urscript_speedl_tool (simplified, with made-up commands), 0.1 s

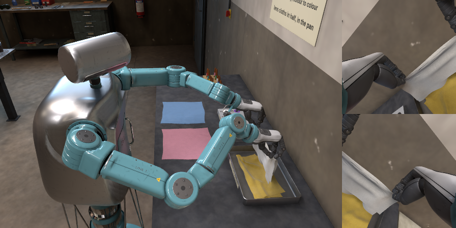R 355 643 754, 36 93 1, 93 -36 2, 0, tips 14 35 123, 21 46 124, 4 48 123. L 348 644 948, 36 93 1, -93 36 -2, 0, tips 14 -38 124, 21 -48 125, 5 -51 124. Base. Camera 846, -1 52 85, 100 3 0

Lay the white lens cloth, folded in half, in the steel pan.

right: speedl(in_tool([0.003, 0.070, 0.077, -0.09, 0.00, -0.01]), a=5)
right: rq_move(255)
right: set_thumb([0.000, 0.000, 0.000])
right: set_index([0.000, 0.000, 0.000])
right: set_middle([0.000, 0.000, 0.000])
left: speedl(in_tool([0.003, -0.065, 0.067, 0.11, -0.01, 0.01]), a=5)
left: rq_move(255)
left: set_thumb([0.000, 0.000, 0.000])
left: set_index([0.000, 0.000, 0.000])
left: set_middle([0.000, 0.000, 0.000])
set_base([0.000, 0.000, 0.00])
